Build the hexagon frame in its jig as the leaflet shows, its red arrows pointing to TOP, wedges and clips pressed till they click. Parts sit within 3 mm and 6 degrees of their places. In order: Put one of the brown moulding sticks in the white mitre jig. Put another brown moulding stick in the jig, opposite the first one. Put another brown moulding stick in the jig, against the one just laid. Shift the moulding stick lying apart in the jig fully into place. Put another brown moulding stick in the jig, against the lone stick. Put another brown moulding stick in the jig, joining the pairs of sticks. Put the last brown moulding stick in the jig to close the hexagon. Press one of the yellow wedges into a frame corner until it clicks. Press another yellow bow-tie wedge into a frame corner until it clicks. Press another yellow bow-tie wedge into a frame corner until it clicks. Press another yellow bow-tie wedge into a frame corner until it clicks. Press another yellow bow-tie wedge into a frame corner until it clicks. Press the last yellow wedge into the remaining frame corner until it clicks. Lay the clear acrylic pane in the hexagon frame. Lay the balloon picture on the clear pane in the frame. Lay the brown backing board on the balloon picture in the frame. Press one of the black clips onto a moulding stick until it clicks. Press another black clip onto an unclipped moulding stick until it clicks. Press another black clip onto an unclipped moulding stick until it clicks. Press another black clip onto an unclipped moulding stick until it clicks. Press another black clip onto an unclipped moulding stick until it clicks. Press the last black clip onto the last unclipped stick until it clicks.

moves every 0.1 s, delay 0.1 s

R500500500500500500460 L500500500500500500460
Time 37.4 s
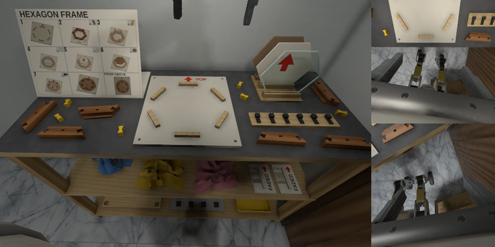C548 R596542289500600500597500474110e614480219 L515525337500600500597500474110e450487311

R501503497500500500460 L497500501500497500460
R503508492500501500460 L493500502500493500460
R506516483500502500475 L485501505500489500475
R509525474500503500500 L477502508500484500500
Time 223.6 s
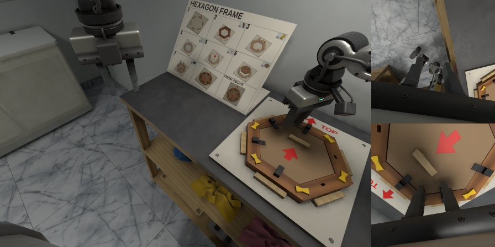C548 R582593331500600500405501467030e615530268 L470559332500600500597500526038e403512305

R532501456499494500500
R532501456499495500500
R531501456500495500500
R531501457500495500500
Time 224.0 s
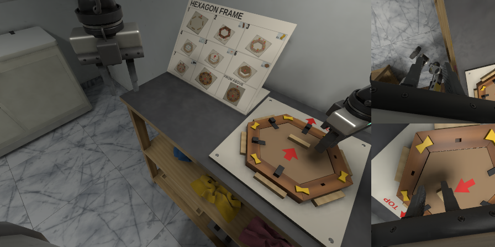C548 R595593312500600500409500460030e626530247 L470559332500600500597500526038e403512305

R532500457499495500500
R532500457499495500500
R531501457500495500500
R531501456500495500500
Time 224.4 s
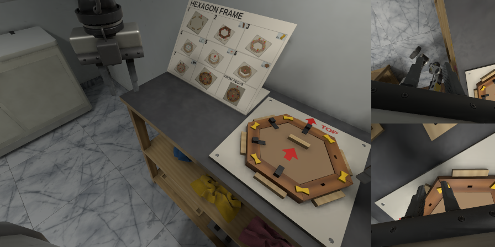C548 R609593292500600500412500453030e631530224 L470559332500600500597500526038e403512305

R531501456499494500500
R531501457499494500500
R531501457499495500500
R531500456500495500500
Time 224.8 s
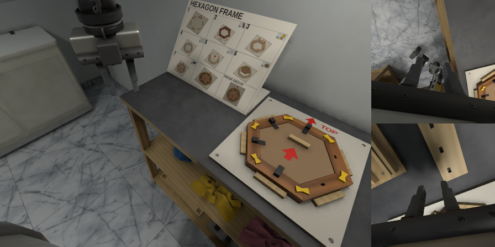C548 R623594273500600500416500445030e629528202 L470559332500600500597500526038e403512305

R532500456500495500500e484500459 Le500499500
R532501457499495500500
R531501457499495500500
R531501456500495499500
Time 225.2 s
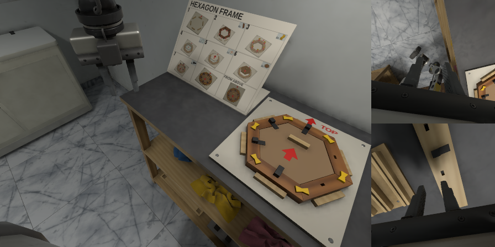C548 R636594254500600500421500439030e622528184 L470560332500600500597500526038e403512305

R531500457500494499500e483499475
R531500458500494500500e485501480
R528500462500495500500e488501485
R520501471500496500500
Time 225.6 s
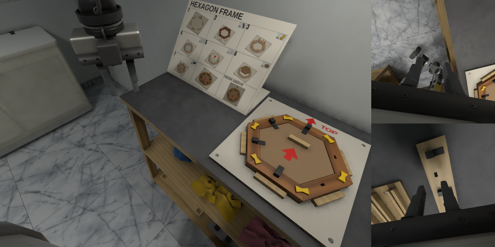C548 R650594234500600500426500432030e614527173 L470560332500600500597500526038e403512305

R513501482499497500500
R507500492
hold
R500500500
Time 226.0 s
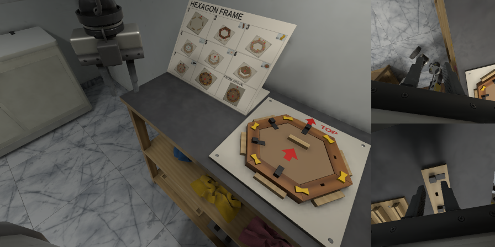C548 R656595225500600500429500429030e612527170 L470560332500600500597500526038e403512305

hold
R500502500
R500513501
R500524501
R500524501
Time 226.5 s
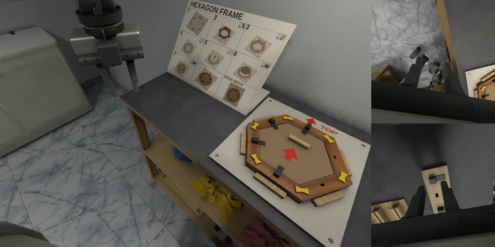C548 R656597225500600500429500429030e612527170 L470560332500600500597500526038e403512305

R500517501
R499510500
R499506500e500503499
R500503500e500503499
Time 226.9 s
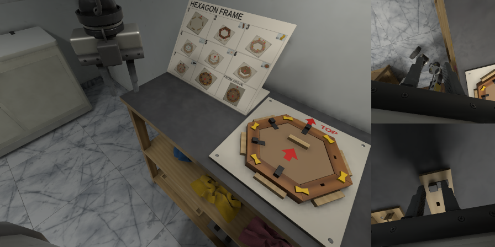C548 R656605226500600500429500429030e614527172 L470560332500600500597500526038e403512305

Re498502500
hold
R500500500500500500470
hold
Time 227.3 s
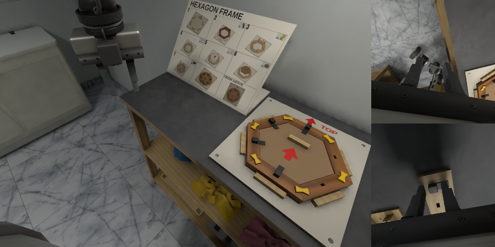C548 R656606226500600500429500429030e614528172 L470560332500600500597500526038e403512305

hold
hold
R500499500
R500495500
R500490500
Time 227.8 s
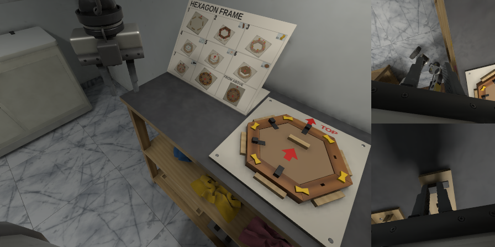C548 R656606226500600500429500429015e614528172 L470560332500600500597500526038e403512305

R499481501
R497475502500502500500
R493478506500508500500
R488484510500514500500
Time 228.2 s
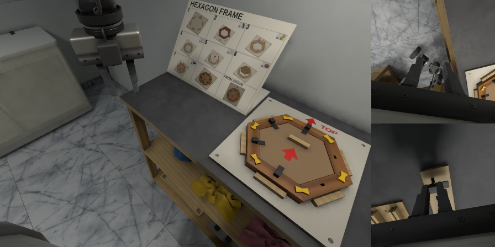C548 R656598226500600500429500430015e612527171 L470560332500600500597500526038e403512305

R483491516500517500500e502502502
R479497520500519500500e503503503
R477500521500519500500e505502506
R476500522500518500500
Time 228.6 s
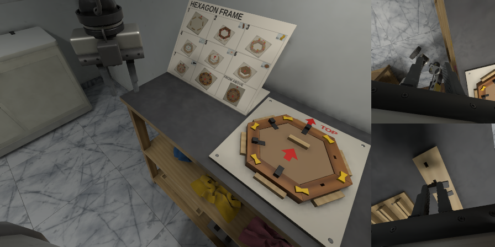C548 R650594232500600500416500446015e613527171 L470560332500600500597500526038e403512305

R476500522500519500500
R476500522501519500500
R476500521501519500500
R476500521500519501500
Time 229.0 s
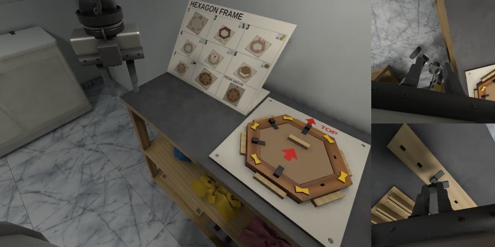C548 R639594241501600500404500473015e616527175 L470560332500600500597500526038e403512305

R477500522500519501500
R477500522500519500500e511503516
R476500521500519500500e511504518
R476500521500519500500e511503520
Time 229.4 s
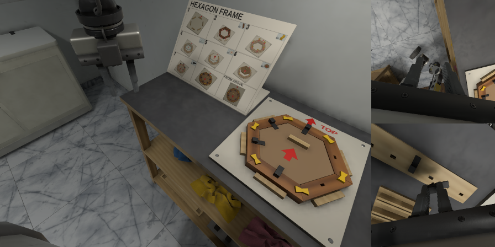C548 R628593252500600500400500505015e620527181 L470560332500600500597500526038e403512305

R476500522500519500500
R477500522501519500500
R477500522501519500500
R476500521500519501500
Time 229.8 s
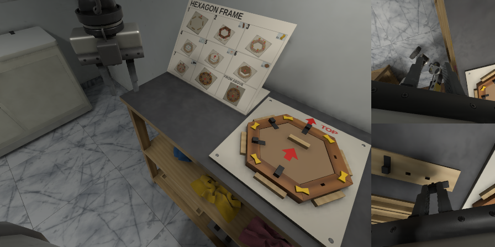C548 R617593262501600500406501533015e625528191 L470560332500600500597500526038e403512305

R476500521500519501500
R476500522500519500500
R476500522500519500500
R476500521500519500500
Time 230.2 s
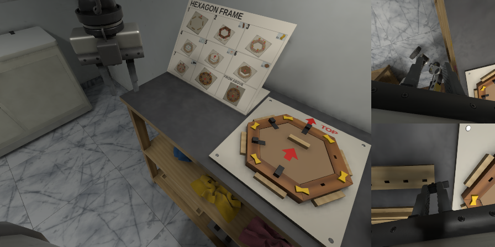C548 R607593272500600500419500559015e630529204 L470560332500600500597500526038e403512305

R477500522500519500500
R477500522501519500500
R476500522501519500500e500499535
R476500521500519500500e499497535
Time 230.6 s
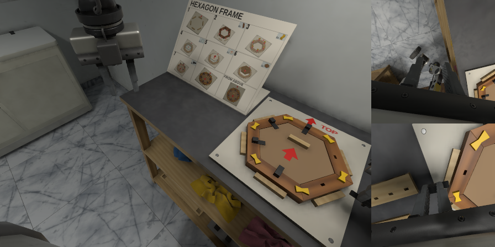C548 R597593281500600500439500579015e631530219 L470560332500600500597500526038e403512305

R478502520500519501500
R480504518500518501500
R486506513500515500500
R491508508501511500500
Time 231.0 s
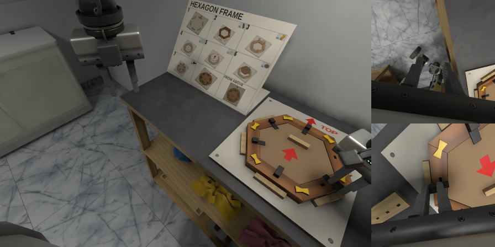C548 R587594290500600499464500593015e630530233 L470560332500600500597500526038e403512305

R496506504501506500500
hold
hold
hold
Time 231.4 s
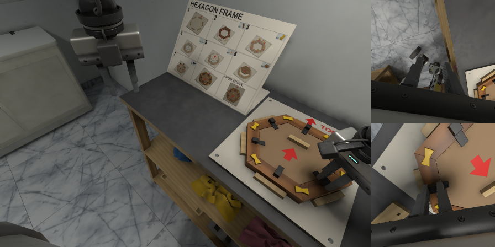C548 R585597292500600500474500597015e630531237 L470560332500600500597500526038e403512305

R502500500
R505501501
R505501502
R503503501
R501505501
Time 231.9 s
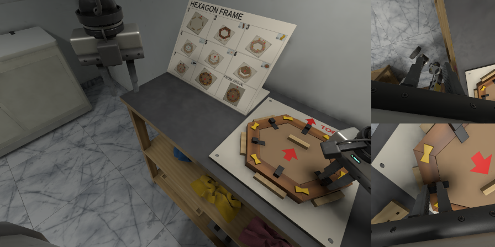C548 R586597293500600500474500597015e630531236 L470560332500600500597500526038e403512305

R500506500
R500506500
R500507500499500500500
R500506500
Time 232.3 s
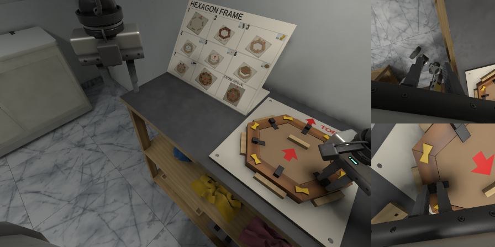C548 R586599293500600500474500597015e630532236 L470560332500600500597500526038e403512305

R500505500
R500507499
R500510499
R500512499
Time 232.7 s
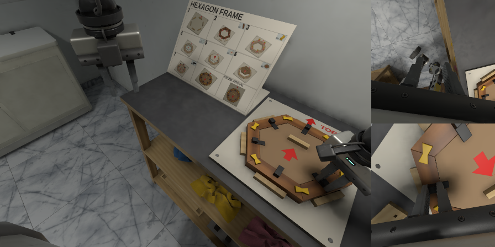C548 R586600293500600500474500597015e630532237 L470560332500600500597500526038e403512305

R501501501500500500500
R500501500
R500501500
hold
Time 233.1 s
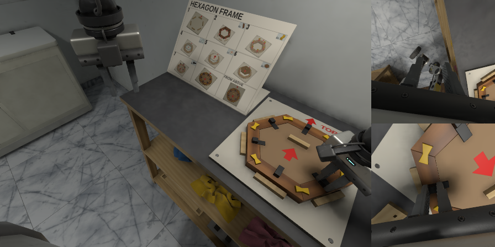C548 R586600293500600500474500596015e629532237 L470560332500600500597500526038e403512305

hold
hold
R500501500500500500511
R500501499
hold
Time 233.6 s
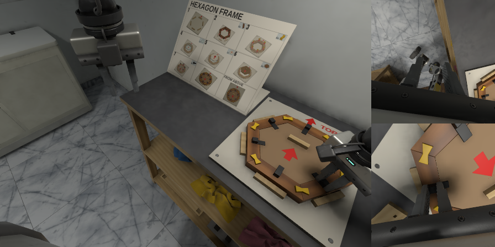C548 R586600293500600500474500597023e630532237 L470560332500600500597500526038e403512305

hold
hold
R500496500
R500490500
R502486498500499501500
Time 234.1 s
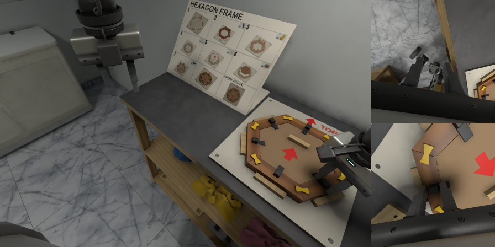C548 R586600293500600500474500597026e630532237 L470560332500600500597500526038e403512305

R505485495499498501503
R514489487500495500500
R525495477500492500500
R532499469500491500500
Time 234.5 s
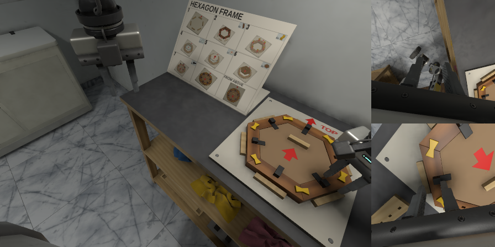C548 R589594290500600500470500595029e631530231 L470560332500600500597500526038e403512305

R536501465500490500500
R539502464499490500500
R539501464499490500500
R539501464500490499500
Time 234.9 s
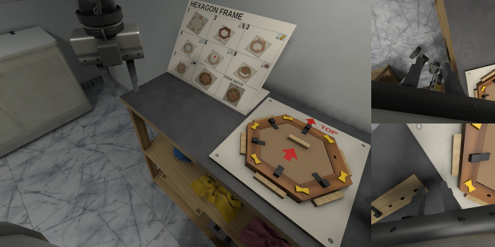C548 R605594275499600500456500590029e631529209 L470560332500600500597500526038e403512305

R539501464500490499500
R539501464500489500500e484498458
R538501463499489500500e483499463
R537501464499490500500e484500469
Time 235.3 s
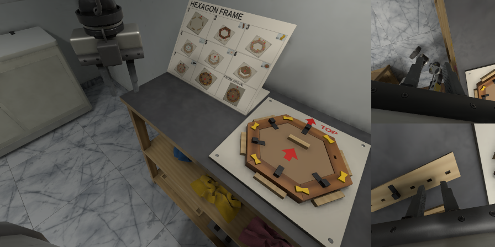C548 R622594259499600500443500582029e624527188 L470560332500600500597500526038e403512305

R536501466500490500500
R529501473500491500500
R519501482499493499500
R510500492
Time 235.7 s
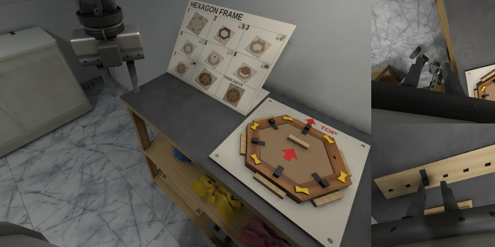C548 R637595244499600500432500573029e617527177 L470560332500600500597500526038e403513305

R504500498500499500500
hold
R500500500
hold
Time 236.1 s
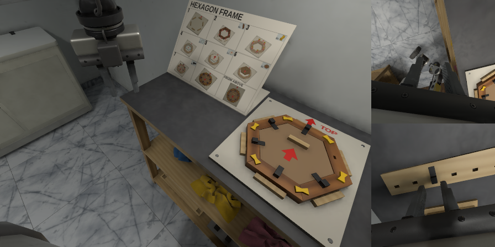C548 R639595242499600499429500571029e616526176 L470560332500600500597500526038e403512305

R499509501500500499500
R499522502
R499524502
R500518501501500500500
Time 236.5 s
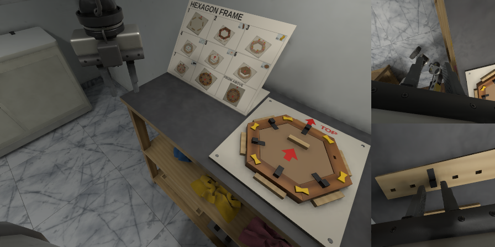C548 R639602243500600499429501571029e617526177 L470560332500600500597500526038e403512305

R500512500
R500507500
R500504500
hold
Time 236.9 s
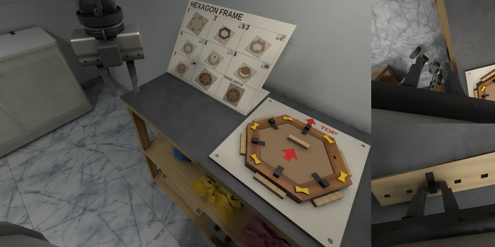C548 R639606243500600500429500571029e618526178 L470560332500600500597500526038e403512305

hold
R500500500500500500471
hold
hold
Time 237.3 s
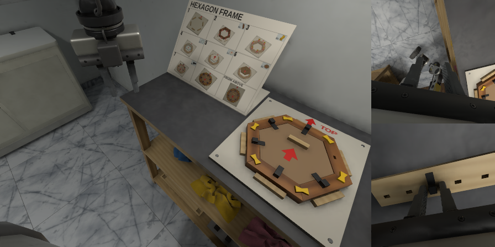C548 R639606243500600500429500571013e618526178 L470560332500600500597500526038e403512305

hold
R500499500
R500496500e499504498
R500492500
R500484501500501500500
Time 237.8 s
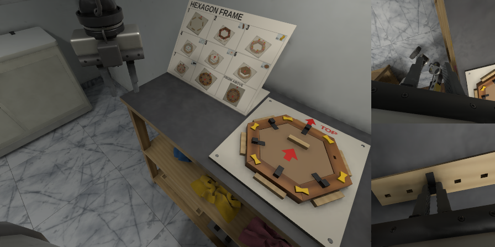C548 R639605243500600500429500571013e618527178 L470560332500600500597500526038e403512305

R499476502500502500500
R494476509500506500500
R489481519500512500500
R484489532499516500500
